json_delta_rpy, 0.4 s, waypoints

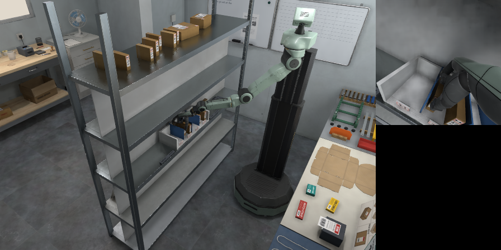R 569 -624 120, 28 -7 -96, 9 -99 10, 64, tips 11 12 151, 27 50 77, 5 140 148, -13 45 71. Base. Camera 2003 477 1440, -66 -47 -58, -59 81 1

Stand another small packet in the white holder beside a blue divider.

{"arm": {"position": {"x": -0.5, "y": -2.8, "z": -26.1}, "rotation": {"roll": -0.5, "pitch": 0.0, "yaw": -0.1}, "grip": 0.43, "thumb": {"thumb_x": 0.0, "thumb_y": 12.1, "thumb_z": -0.1}, "index": {"index_x": -0.4, "index_y": -0.8, "index_z": 0.6}, "middle": {"middle_x": 0.4, "middle_y": -10.3, "middle_z": 3.2}, "ring": {"ring_x": 0.0, "ring_y": 0.4, "ring_z": 0.6}}, "base": {"forward": -0.4, "left": 0.0, "turn_left": 0.0}}
